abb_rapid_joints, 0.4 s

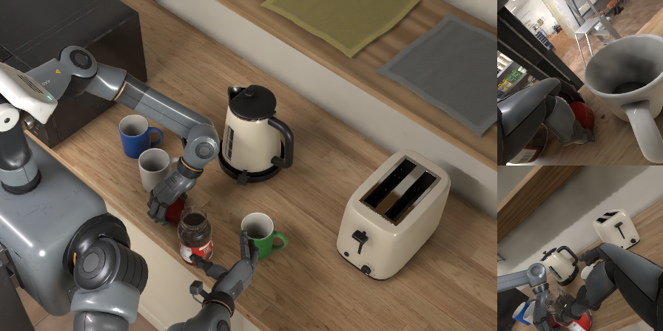R joints -64 46 -5 140 -10 13 112, 326 -209 199, 39 88 -29, 92 -40 1, 96, tips 17 -13 122, 29 104 124, 6 107 125, -18 107 121. L joints 71 29 -99 69 -68 85 37, 406 53 16, 0 1 -100, 98 -18 0, 55, tips 17 -7 124, 26 -75 124, 6 -80 124, -15 -74 121. Torso joints 814. Camera -276 -814 1565, 47 41 -78, 67 -74 1
T_ROB_R: MoveAbsJ [-64.2,46.3,-5.1,140.4,-10.1,12.9,111.6], vmax, fine, tool0;
T_ROB_R: g_MoveTo 96.0;
T_ROB_R: Set_thumb [16.6,-13.0,121.6];
T_ROB_R: Set_index [28.9,104.1,124.2];
T_ROB_R: Set_middle [5.6,106.8,124.8];
T_ROB_R: Set_ring [-18.0,106.7,121.1];
T_ROB_L: MoveAbsJ [71.2,29.5,-99.5,69.4,-67.7,84.9,37.4], vmax, fine, tool0;
T_ROB_L: g_MoveTo 54.7;
T_ROB_L: Set_thumb [16.9,-6.5,123.6];
T_ROB_L: Set_index [26.1,-75.0,124.3];
T_ROB_L: Set_middle [5.6,-80.5,124.4];
T_ROB_L: Set_ring [-15.0,-74.0,120.8];
Set_torso [814.2];

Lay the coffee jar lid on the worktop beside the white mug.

T_ROB_R: Set_thumb [16.8,-13.5,121.6];
T_ROB_R: Set_index [29.4,105.3,124.1];
T_ROB_R: Set_middle [5.6,106.9,124.7];
T_ROB_R: Set_ring [-17.7,106.9,121.1];
T_ROB_L: MoveAbsJ [71.3,29.5,-99.5,69.5,-67.8,84.7,37.6], vmax, fine, tool0;
T_ROB_L: g_MoveTo 42.9;
T_ROB_L: Set_thumb [16.9,-5.3,123.6];
T_ROB_L: Set_index [26.1,-76.1,124.4];
T_ROB_L: Set_middle [5.6,-81.6,124.4];
T_ROB_L: Set_ring [-15.0,-75.1,120.8];
